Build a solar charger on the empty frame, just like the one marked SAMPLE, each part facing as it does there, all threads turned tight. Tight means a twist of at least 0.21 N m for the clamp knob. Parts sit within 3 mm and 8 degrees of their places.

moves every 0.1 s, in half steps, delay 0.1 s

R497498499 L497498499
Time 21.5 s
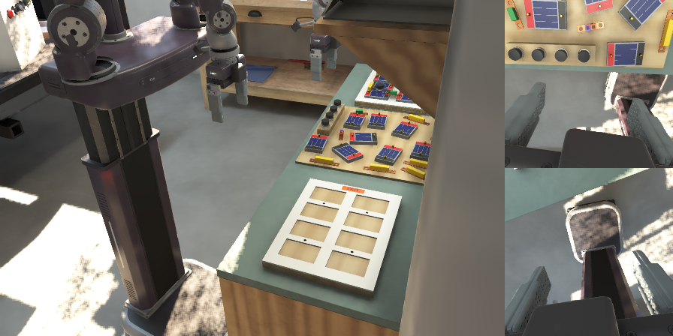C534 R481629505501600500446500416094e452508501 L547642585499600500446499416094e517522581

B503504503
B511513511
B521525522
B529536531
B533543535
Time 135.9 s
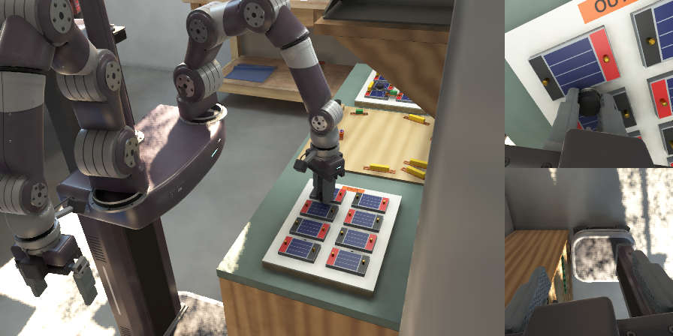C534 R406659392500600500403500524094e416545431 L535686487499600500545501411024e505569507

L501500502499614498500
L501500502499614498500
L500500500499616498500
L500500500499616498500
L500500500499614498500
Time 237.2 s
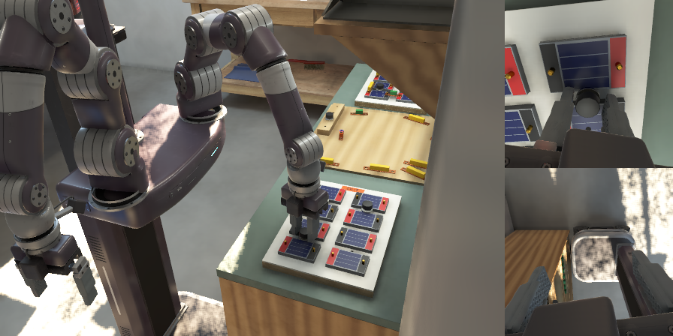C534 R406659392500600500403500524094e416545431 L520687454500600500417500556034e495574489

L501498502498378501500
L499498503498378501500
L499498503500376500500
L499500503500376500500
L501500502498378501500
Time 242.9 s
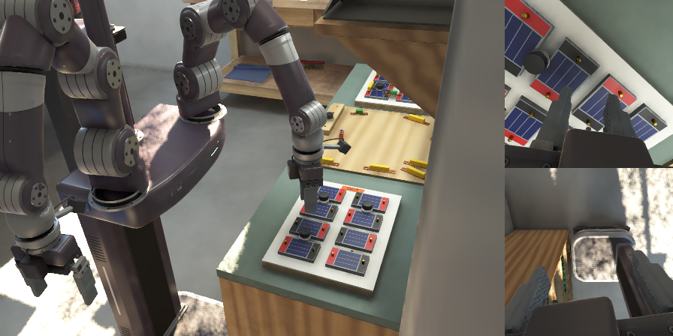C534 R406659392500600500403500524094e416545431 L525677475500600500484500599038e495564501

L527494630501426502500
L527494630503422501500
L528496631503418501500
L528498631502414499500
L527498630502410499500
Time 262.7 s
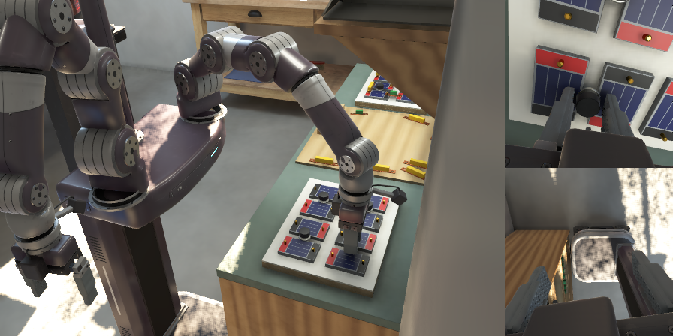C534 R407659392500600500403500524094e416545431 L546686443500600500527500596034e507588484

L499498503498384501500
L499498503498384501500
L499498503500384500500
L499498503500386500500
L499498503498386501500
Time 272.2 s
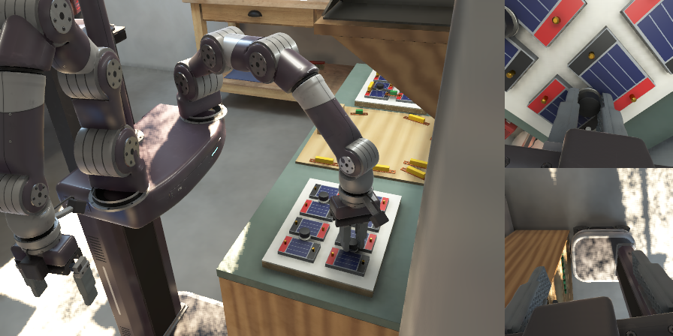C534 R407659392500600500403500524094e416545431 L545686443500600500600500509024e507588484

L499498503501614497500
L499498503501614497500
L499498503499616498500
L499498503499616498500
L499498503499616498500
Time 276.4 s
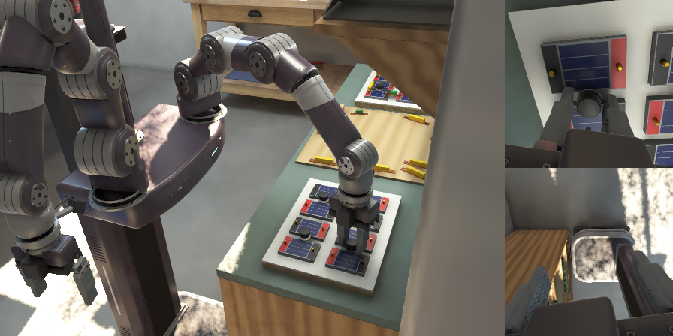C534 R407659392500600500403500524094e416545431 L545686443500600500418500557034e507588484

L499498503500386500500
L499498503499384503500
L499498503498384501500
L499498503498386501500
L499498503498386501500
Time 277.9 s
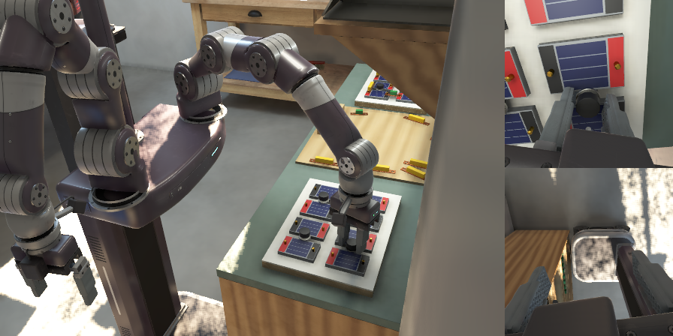C534 R407659392500600500403500524094e416545431 L546686443500600500581500441034e507589484

L499498503500386500500
L499498503500390500500
L499498503498406501500
L499498503498432501478
L499498503499484498500
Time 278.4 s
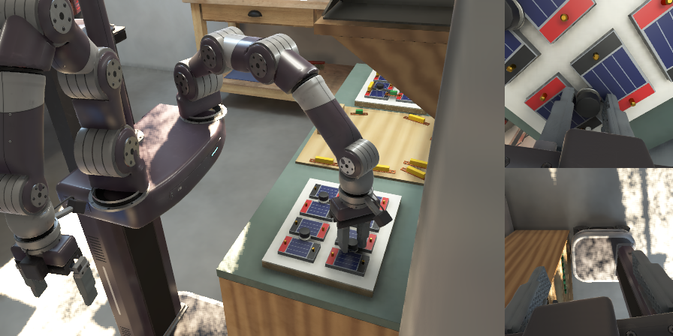C534 R407659392500600500403500524094e416545431 L546686443500600500594500535034e507589484

L499498503501538497500
L499498503502580499500
L499498503502604499500
L499498503499614498500
L499498503499616498500
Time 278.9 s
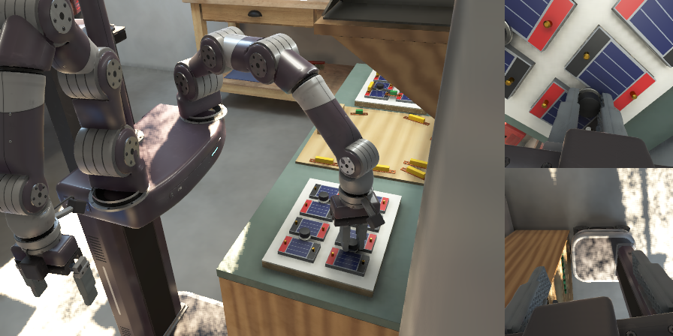C534 R407659392500600500403500524094e416545431 L545686443500600500600500499024e507589484

L499498503499616498500
L499498503501614497500
L499498503501614497500
L499498503499616498500
L499498503499616498500
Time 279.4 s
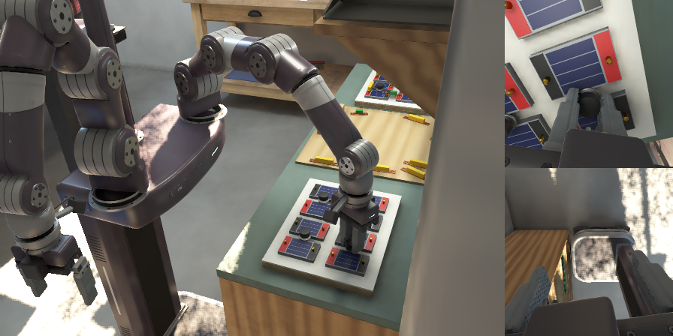C534 R407659392500600500403500524094e416545431 L545686443500600500550500413024e507589484

L499498503499614498500
L499498503499614498500
L499498503499616498500
L499498503499616498500
L499498503500616500500
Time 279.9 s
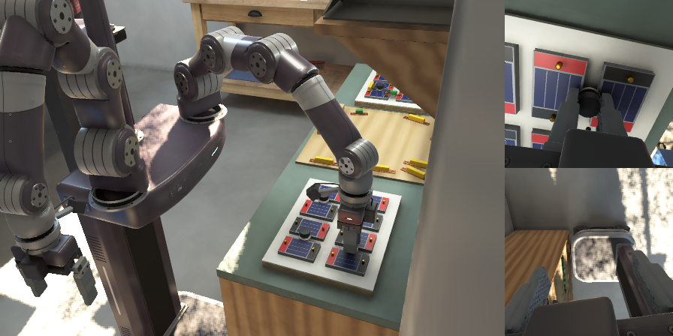C534 R407659392500600500403500524094e416545431 L545687443500600500451500413024e507588484

L499498503502614499500
L498498501501614497500
L498498501501616497500
L498498501501616497500
L498498501501616497500
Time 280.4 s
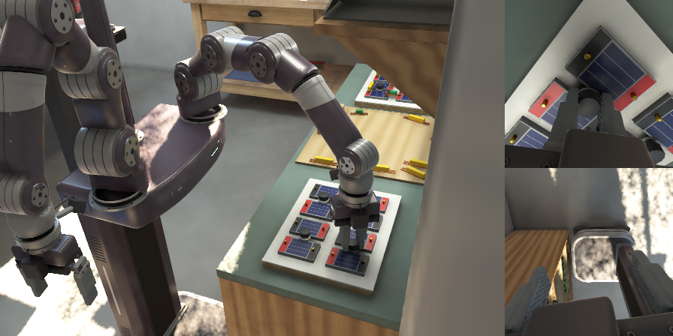C534 R407659392500600500403500524094e416545431 L545687443499600500400499499024e507589484

L498498501501616497500
L498498501501614497500
L498498501499614498500
L498498501499616498500
L498498501499616498500
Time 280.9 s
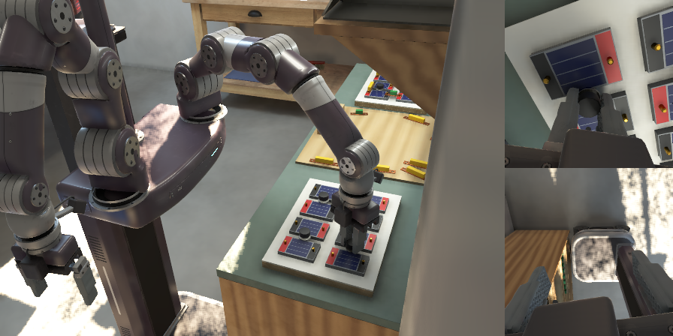C534 R407659392500600500403500524094e416545431 L546687443499600500448499585024e507589484

L498498501499616498500
L498498501499612498500
L498498501499594498500
L498498501499572498500
L499498503500540500500
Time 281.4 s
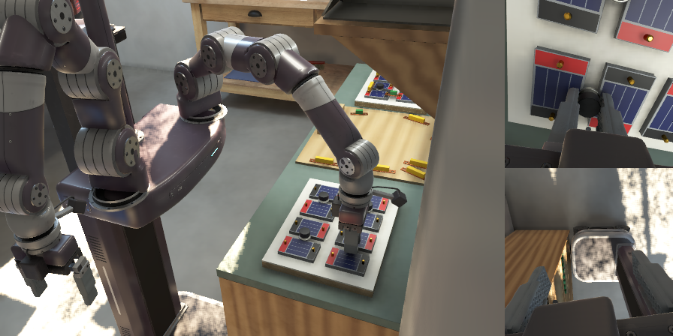C534 R407659392500600500403500524094e416545431 L546687443500600500542500591024e507589484

hold
L499498503500502500500
hold
L499498503500496500510
L499498503500474500500
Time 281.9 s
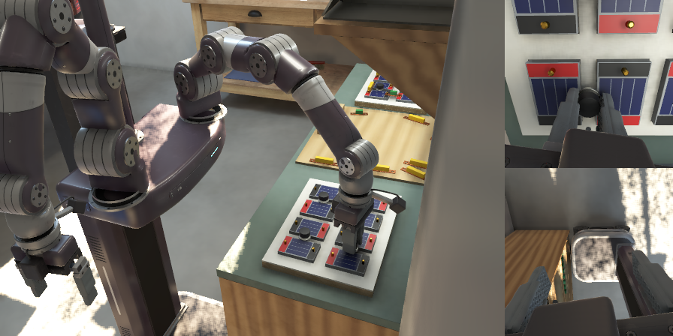C534 R406659392500600500403500524094e416545431 L546687443500600500558500581024e507589484

L499498503500448500500
L499498503498420501500
L497498504498400501500
L497498504500390500500
L498498501500388500500
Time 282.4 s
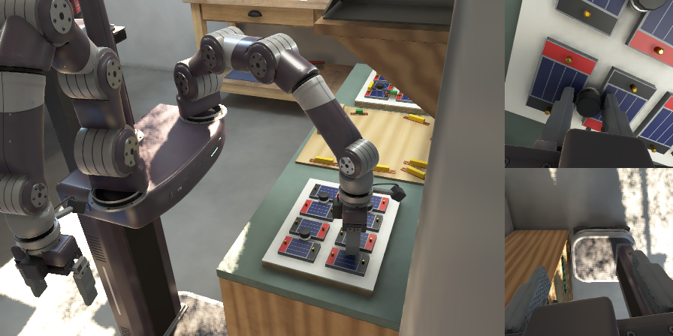C534 R407659392500600500403500524094e416545431 L546687443500600500508500600034e507589484

L498498501500388500500
L499500503498388501500
L499500503498386501500
L499498503500386500500
L499498503500388500500
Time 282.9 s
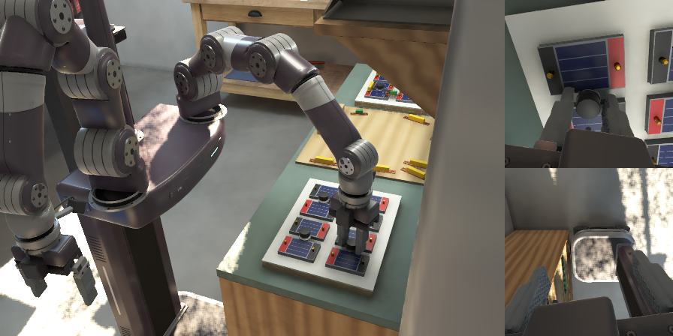C534 R407659392500600500403500524094e416545431 L545687443500600500419500559034e507589484

L499498503498388501500
L499498503498388501500
L499498503498386501500
L499498503498386501500
L499498503498388501500
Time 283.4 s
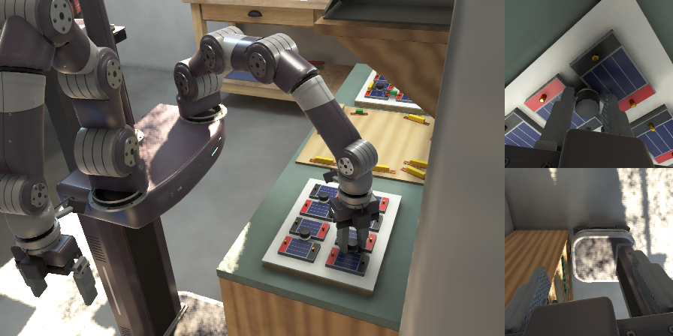C534 R407659392500600500403500524094e416545431 L545687443500600500407500463034e507589484

L499498503501388502500
L499498503501388502500
L499498503498388501500
L499498503497390499500
L499498503498406501500
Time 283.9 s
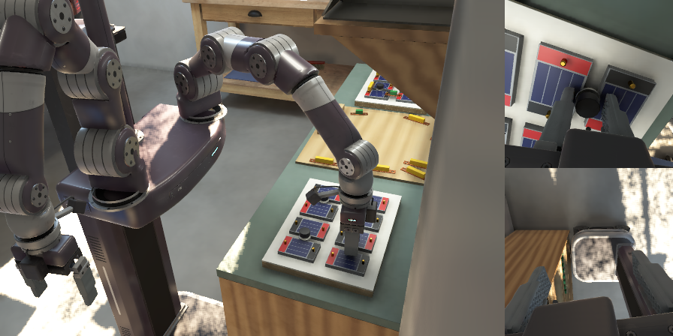C534 R407659392500600500403500524094e416545431 L545687443500600500483500401034e507589484

L499498503500434500478
L499498503500486500500
L499498503500538500500
L499498503500578500500
L499498503500600500500
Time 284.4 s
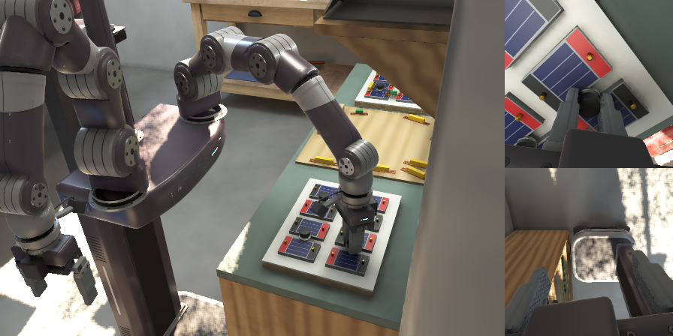C534 R407659392500600500403500524094e416545431 L545687443500600500518500402024e507589484

L499498503500610500500
L499498503500612500500
L499498503500612500500
L499498503499612498500
L499498503501612497500
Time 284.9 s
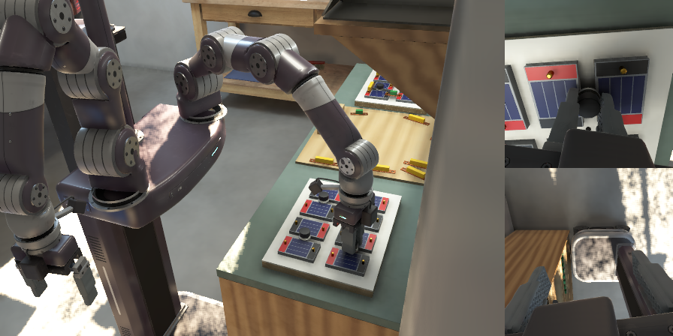C534 R407659392500600500403500524094e416545431 L545687443500600500430500429024e507589484

L499498503501612497500
L499498503501612497500
L499498503501610497500
L499498503501596497500
L499498503501578497500
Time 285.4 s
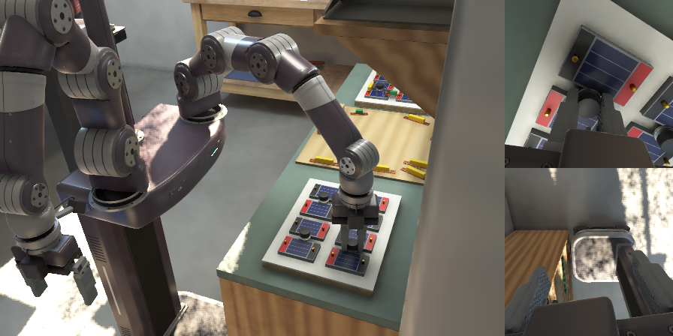C534 R407659392500600500403500524094e416545431 L545687443499600500402499521024e507589484

L499498503501570497500
L498496501499568498500
L498496501499568498500
L498496501499568498500
L499496503499568498500
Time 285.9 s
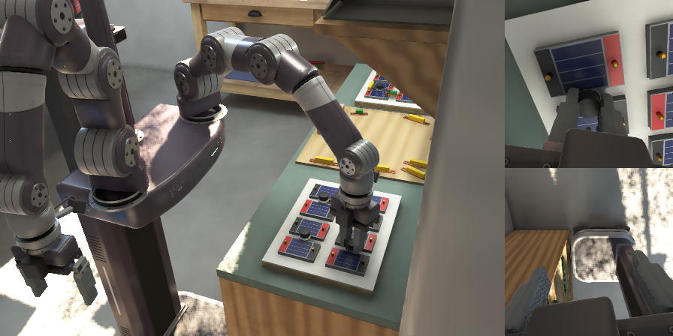C534 R407659392500600500403500524094e416545431 L546687443499600500436499577024e507589484

L499496503499566498500
L499498503500484500500
hold
hold
hold
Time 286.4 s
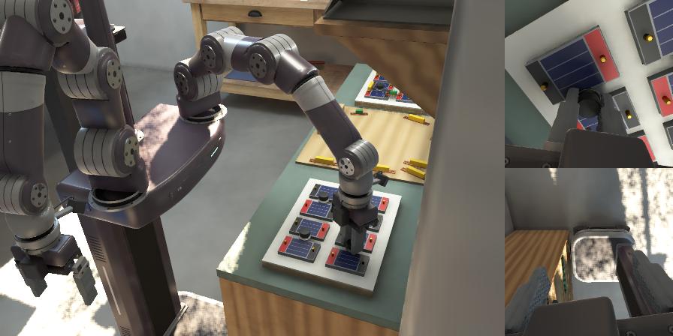C534 R406659392500600500403500524094e416545431 L545687443500600500450500587024e507589484

hold
L499498503500524500500
L499498503500550500500
L499498503500554500500
L499498503500542500500
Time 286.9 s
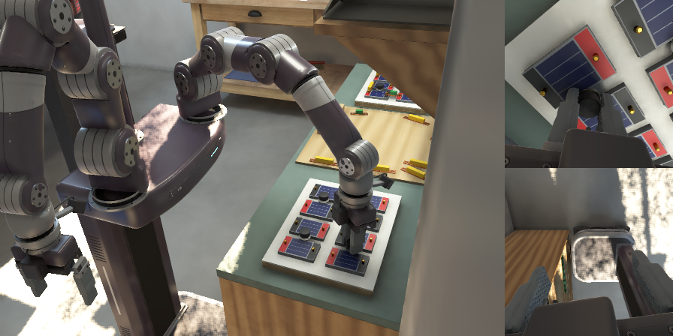C534 R407659392500600500403500524094e416545431 L545687443500600500464500593024e507589484

L499498503500526500500
hold
hold
L499498503500500500510
L499498503500498500500
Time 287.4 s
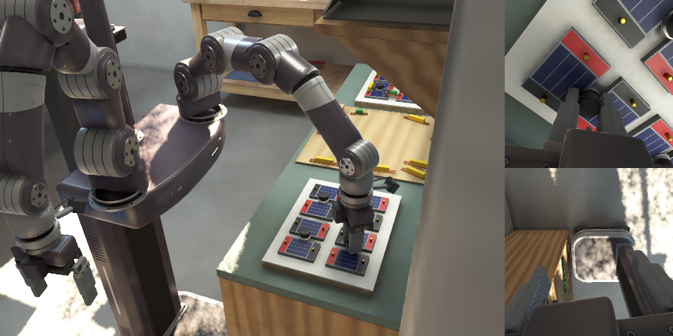C534 R407659392500600500403500524094e416545431 L546687443500600500482499598030e507589484

hold
hold
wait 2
L499488503
L498474505498496501500
L497462526498482501500
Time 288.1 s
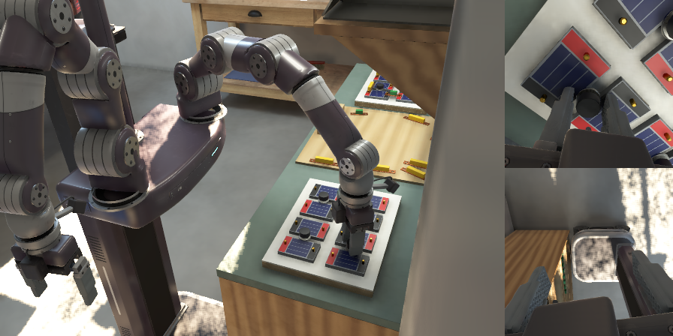C534 R407659392500600500403500524094e416545431 L546686443500600501482499598034e507589484

L498456553500464500490
L495462583500448500500
L495472606500438500500
L493484620501428502500
L495488623501420502500
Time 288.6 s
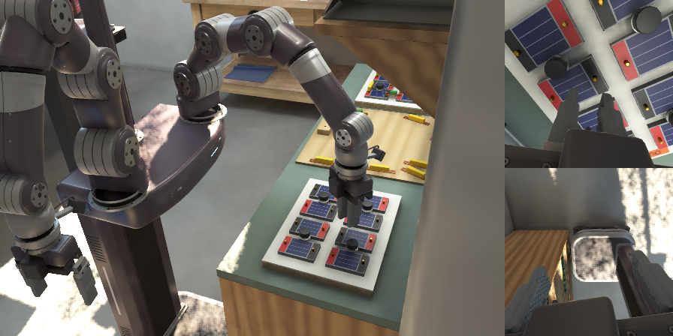C534 R406659392500600500403500524094e416545431 L545677458500600499449501586024e506575494

L495492623503414501500
L493496624503410501500
L493498624501406502500
L492500623501404502500
L492502623503402501500
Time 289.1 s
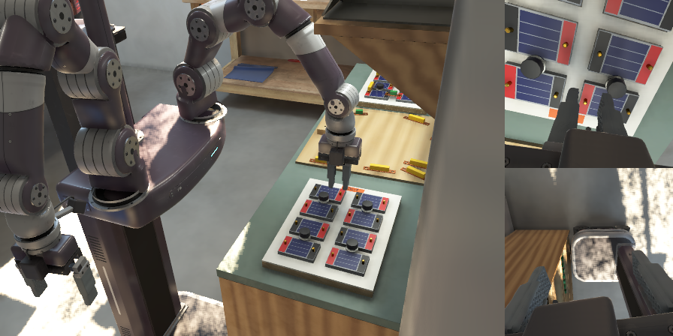C534 R406659392500600500403500524094e416545431 L544676489500600499404500527024e505565512

L493502624503404501500
L495504623501408502500
L494508622501412502500
L494512613503416501500
L494514604503422501500
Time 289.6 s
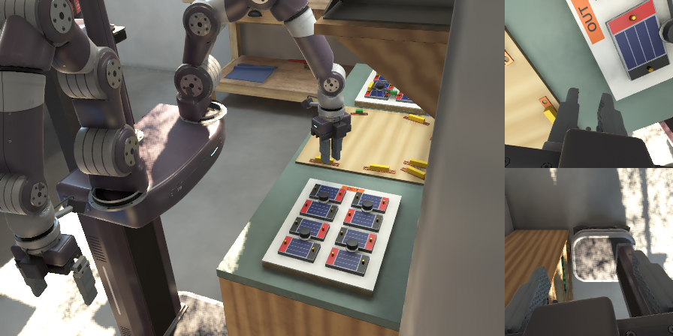C534 R406659392500600500403500524094e416545431 L543677520500600498416499446024e505562528

L496516585503432501500
L497520564503442501500
L497520539503458501500
L497516521503474501500
L499508507
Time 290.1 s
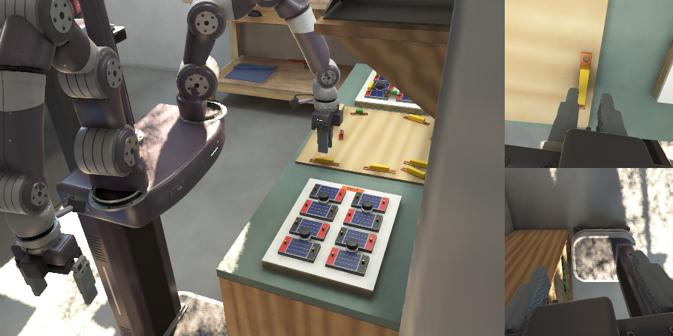C534 R406659392500600500403500524094e416545431 L542681539499600499457499410024e507564538

L499502503
hold
hold
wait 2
L499500498
L501500497
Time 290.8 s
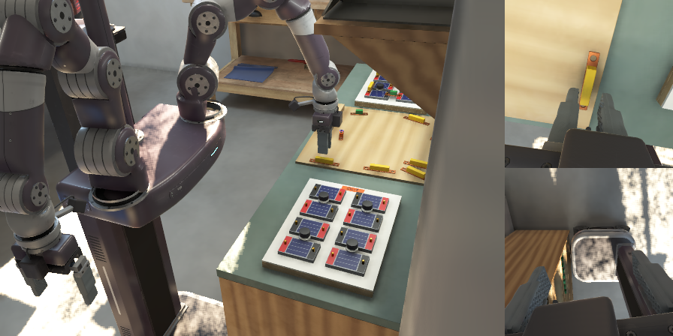C534 R406659392500600500403500524094e416545431 L542683540499600500462500408024e508565539

hold
hold
hold
L499516503
L498532505499500498500
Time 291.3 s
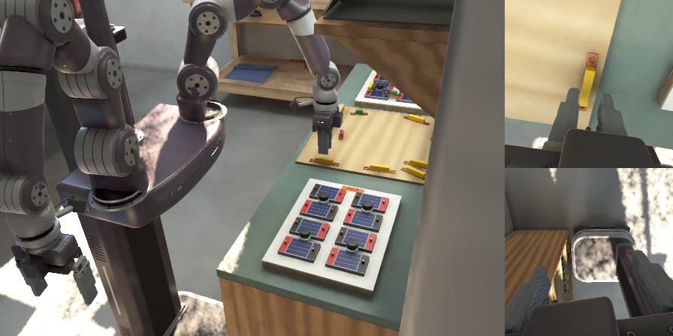C534 R406659392500600500403500524094e416545431 L543683540499600500462500408024e508565538

L498540505
L499538503
L500528500
L500516500500500500476
hold
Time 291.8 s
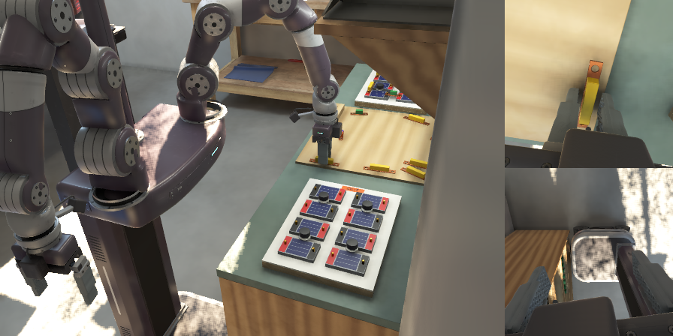C534 R407659392500600500403500524094e416545431 L543692540500600500462500408024e513571539

hold
L498500501
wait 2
L498488501
L498472501
L499444498500502500500
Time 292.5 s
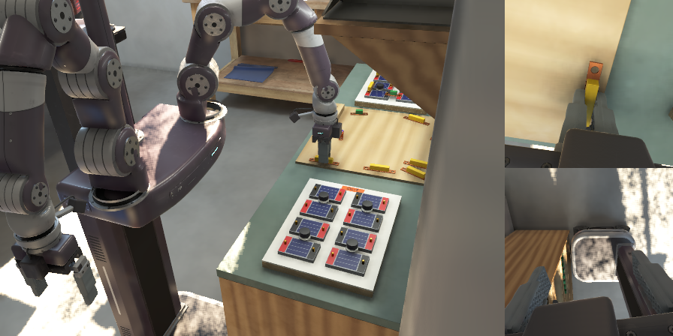C534 R407659392500600500403500524094e416545431 L542691540500600500462499408011e513571539

L504426489498508501500
L519430453498524501500
L535448413500542500500
L544468388500558500500
L549484379498568501500
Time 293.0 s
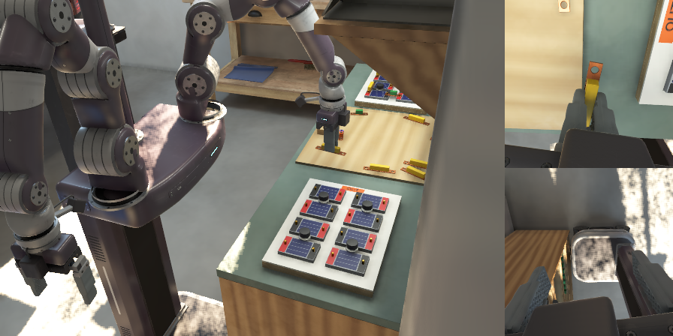C534 R406659392500600500403500524094e416545431 L547676528500600500443500418011e506562534

L549492379497576499500
L549496379499582498500
L548498377499584498500
L546500378497584499500
L543502386497582499500
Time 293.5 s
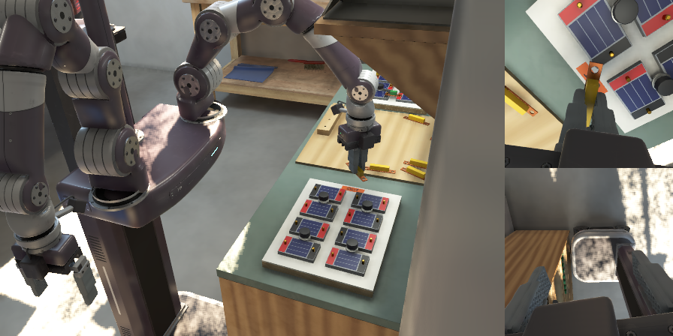C534 R407659392500600500403500524094e416545431 L559675497499600501403499474011e512568517

L540506397496578497500
L534510416496568497500
L526512435499558498500
L517512458499540498500
L508512476499524498500
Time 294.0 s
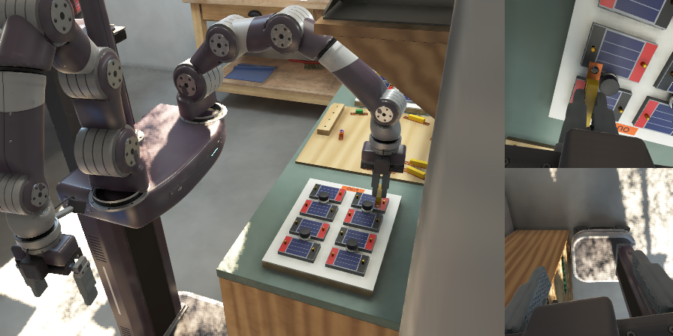C534 R407659392500600500403500524094e416545431 L568677475499600501406499534011e518580504

L503506492497512499500
hold
L498498501
hold
hold
hold
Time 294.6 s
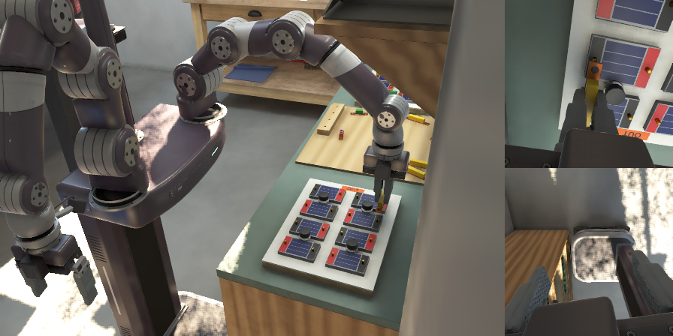C534 R407659392500600500403500524094e416545431 L568679473500600499409500541011e518583502

L498508501
L498520501
L498526501
L498526501
L498520501
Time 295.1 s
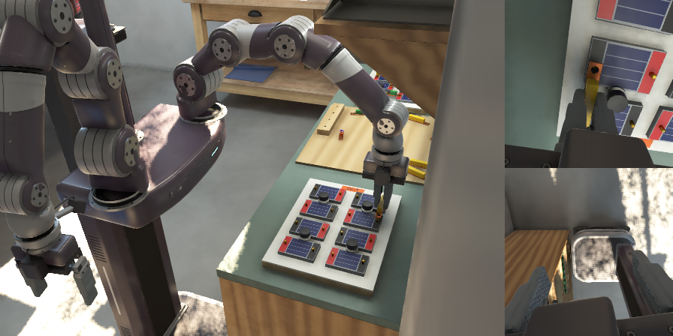C534 R407659392500600500403500524094e416545431 L568683473499600500409500541011e519585502

L496516502
L499510503
L499506503
hold
hold
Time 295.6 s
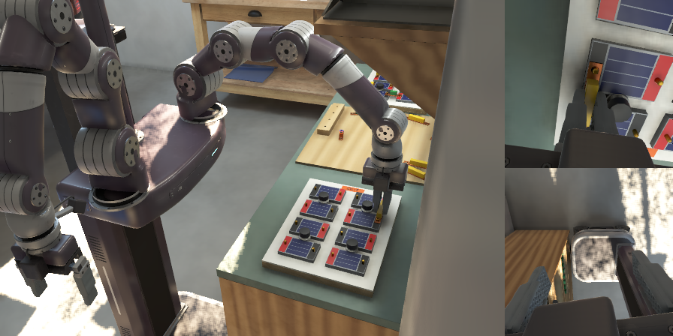C534 R407659392500600500403500524094e416545431 L568687473500600499409500541011e520588501

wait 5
L499498503500500500510
L499498503500500500507
hold
hold
hold
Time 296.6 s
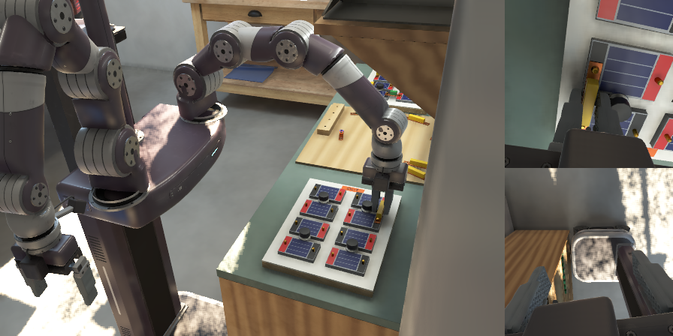C534 R407659392500600500403500524094e416545431 L568687473500600500409500541018e520588501

hold
L499488503
L499476507500496500500
L503464523500480500500
L507460546500462500506
L513466574500444500500
